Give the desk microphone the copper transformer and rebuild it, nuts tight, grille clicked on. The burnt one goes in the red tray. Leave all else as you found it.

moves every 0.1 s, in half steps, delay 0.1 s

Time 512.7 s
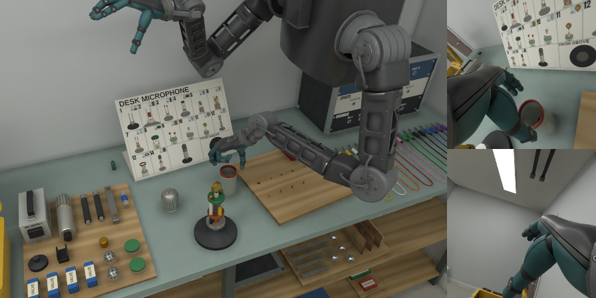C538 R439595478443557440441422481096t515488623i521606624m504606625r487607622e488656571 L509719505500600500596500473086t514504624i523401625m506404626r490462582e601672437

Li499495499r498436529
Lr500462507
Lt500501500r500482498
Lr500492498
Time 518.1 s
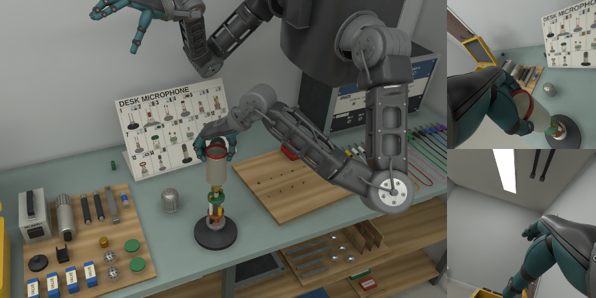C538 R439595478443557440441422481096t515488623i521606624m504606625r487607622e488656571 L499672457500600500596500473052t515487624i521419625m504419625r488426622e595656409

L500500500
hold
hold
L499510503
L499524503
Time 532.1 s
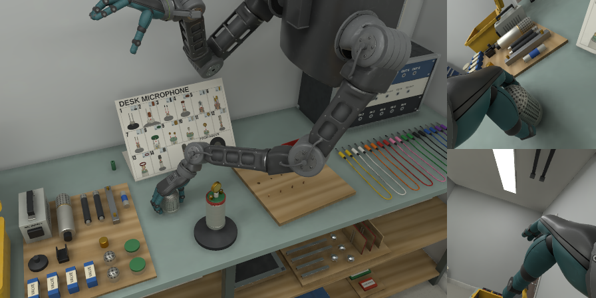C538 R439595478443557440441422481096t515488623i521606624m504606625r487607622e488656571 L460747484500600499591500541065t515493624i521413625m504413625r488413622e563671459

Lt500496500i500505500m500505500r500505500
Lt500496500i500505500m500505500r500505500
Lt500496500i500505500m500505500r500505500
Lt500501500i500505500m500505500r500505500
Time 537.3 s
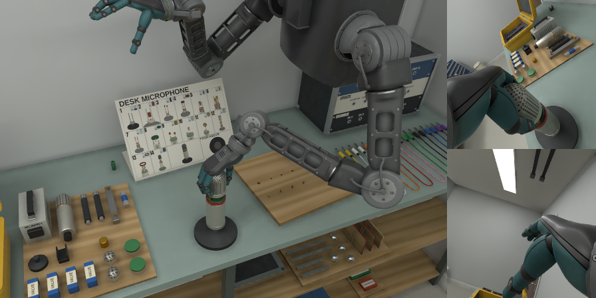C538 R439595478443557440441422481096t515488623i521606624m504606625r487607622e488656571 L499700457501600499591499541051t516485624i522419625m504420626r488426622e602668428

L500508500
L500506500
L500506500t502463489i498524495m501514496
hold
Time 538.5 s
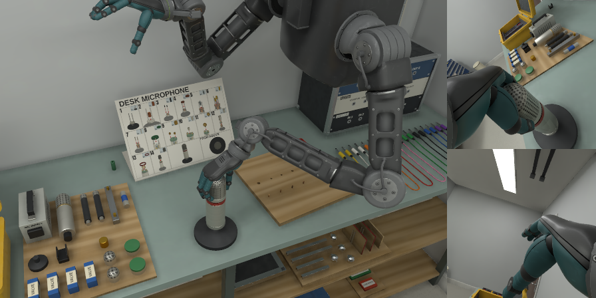C538 R439595478443557440441422481096t515488623i521606624m504606625r487607622e488656571 L499705457501600499591499541051t516485624i521419625m504420625r488426622e603668428

L500506500e496498495
L500500500e498500501
hold
Lt501463490m502514497
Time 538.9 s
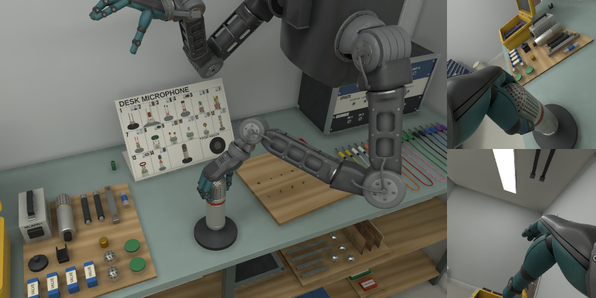C538 R439595478443557440441422481096t515488623i521606624m504606625r487607622e488656571 L499705457501600499591500541051t516486624i521419625m503420625r488426622e603668428

hold
hold
L500500500
hold
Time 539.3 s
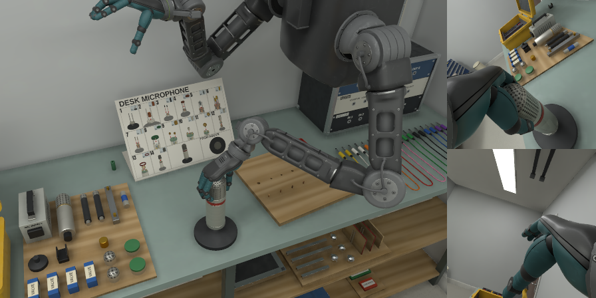C538 R439595478443557440441422481096t515488623i521606624m504606625r487607622e488656571 L499705457501600499591499541051t515486624i521419625m504420625r488426622e603668428

L500504500
L500506500
L500508500501500497500
L500512500
L500514500
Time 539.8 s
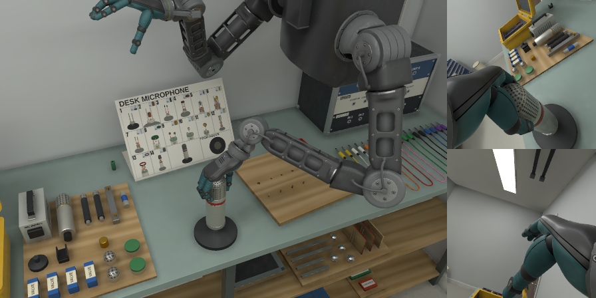C538 R439595478443557440441422481096t515488623i521606624m504606625r487607622e488656571 L499705457501600499591499541051t515486624i521420625m504420625r488426622e603668428

L502516499
L502520499t504462489i499522496
L502522499
L503524501m500513497
L503524501
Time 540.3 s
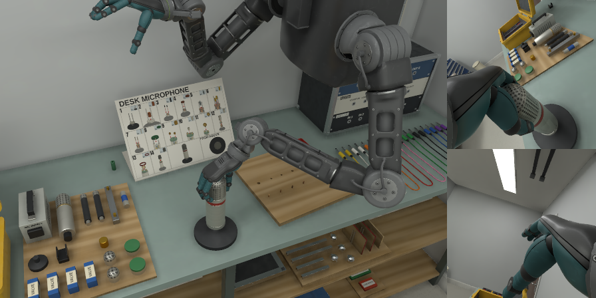C538 R439595478443557440441422481096t515488623i521606624m504606625r487607622e488656571 L499706457501600499591499541051t515487624i521421625m504421625r488426622e603668428

L503528501
L504530500
L501500502500500500500
L503498501
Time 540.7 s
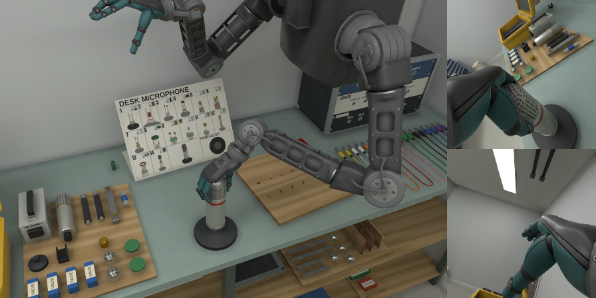C538 R438595478443557440441421481096t515488623i521606624m504606625r487607622e488656571 L499706457501600499591499541051t514488624i521422625m504422624r488426622e603669428

hold
hold
hold
hold
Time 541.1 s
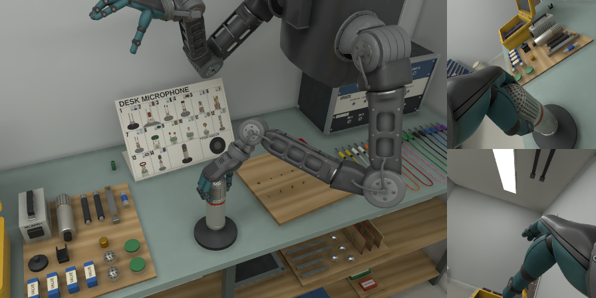C538 R439595478443557440441421481096t515488623i521606624m504606625r487607622e488656571 L499706457501600499591500541051t515487624i521421625m503421625r488426622e603669428

L502498499499500498500
L502494499
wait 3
L500500500500500500500
hold
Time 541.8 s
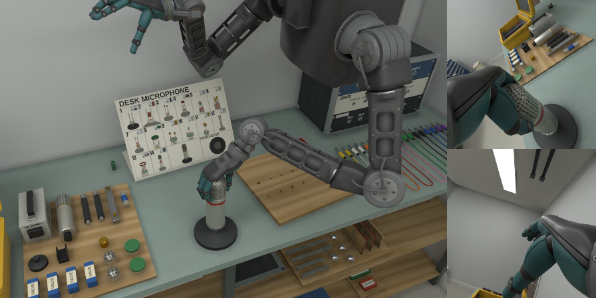C538 R438595478443557440441422481096t515488623i521606624m504606625r487607622e488656571 L499705457501600499591500541051t515486624i521420625m504421625r488426622e603669428

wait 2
Lt501477496i499514498m501508498
Lt500496500i500502500m500502500
Lt500502500i500498500m500498500r500498500
Lt500503500i500496500m500496500r500496500
Lt500509499i500492500m500492500r500488500
Lt500514499i500486500m500486500r500483500
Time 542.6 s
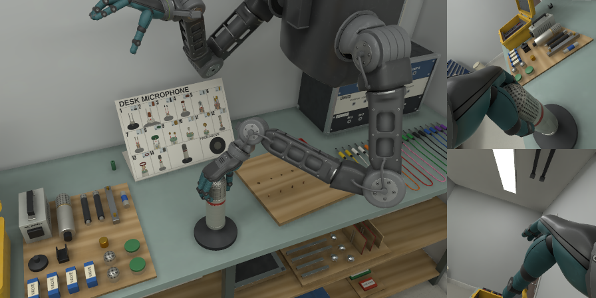C538 R439595478443557440441422481096t515488623i521606624m504606625r487607622e488656571 L499705457501600499591500541056t515489624i521418625m503418625r488425622e603669428

Lt500509500i500492500m500492500
Lt500503500i500498500
L500494500t500498501
L502476499
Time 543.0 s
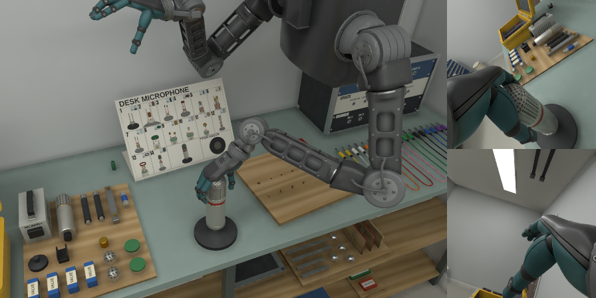C538 R439595478443557440441422481096t515488623i521606624m504606625r487607622e488656571 L499705457501600499591499541078t515500624i521407625m503408625r488408622e603669428

L502454499
L502432499501500497500
L501422497
L502424493
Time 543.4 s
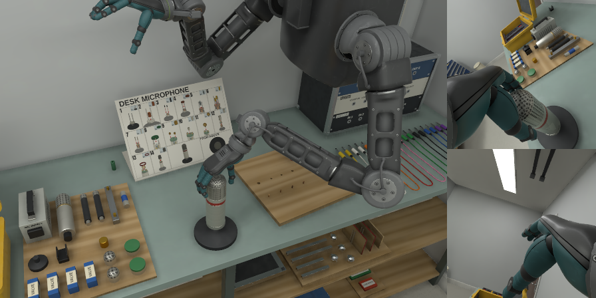C538 R439595478443557440441422481096t515488623i521606624m504606625r487607622e488656571 L500697457502600499591499541075t515498625i521409626m503408625r488408622e601669428

L507434478
L514448452
L523460425
L528474406e551458442
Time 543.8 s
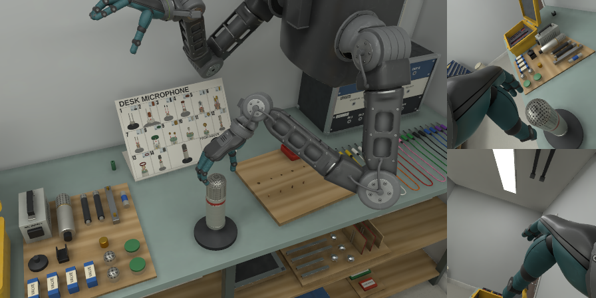C538 R438595478443557440441421481096t515488623i521606624m504606625r487607622e488656571 L501683453502600500591499541075t515498625i521409626m503408625r488408622e599667425

L530486399e561452442
L530496399e566450449
L526506413
L518512435498500501500
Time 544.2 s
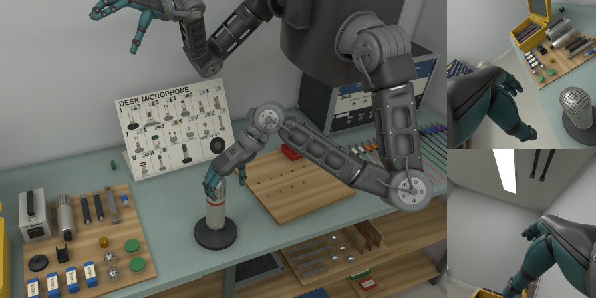C538 R439595478443557440441422481096t515488623i521606624m504606625r487607622e488656571 L507680430502600500591498541075t515498625i521409626m503408625r488408622e613656412

L510514460
L504508483
hold
hold
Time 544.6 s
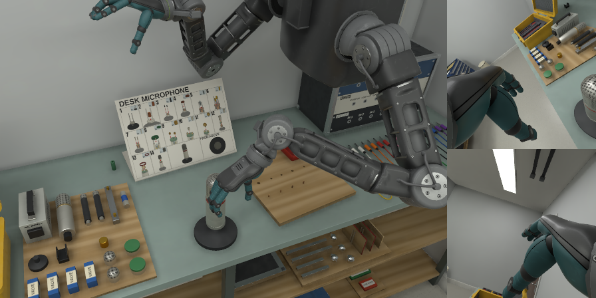C538 R439595478443557440441422481096t515488623i521606624m504606625r487607622e488656571 L509682423502600499591499541075t515498625i521409626m503408625r488408622e617653411

hold
hold
hold
hold
